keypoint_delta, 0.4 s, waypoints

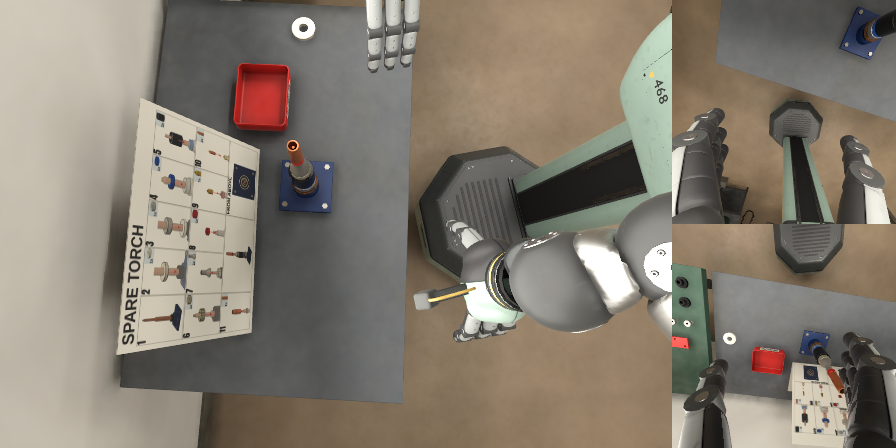R 60 488 367, 0 100 0, 18 0 -98, 126, tips 0 -75 145, 23 74 147, 0 74 147, -23 74 147. L 176 535 -2, 0 100 0, -18 0 98, 126, tips 0 76 145, 23 -74 147, 0 -74 147, -23 -74 147. Base. Camera 880, 0 99 14, 100 0 0

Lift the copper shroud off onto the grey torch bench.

R500500500500500500500500500 L500500500500500500500500500 B549565464
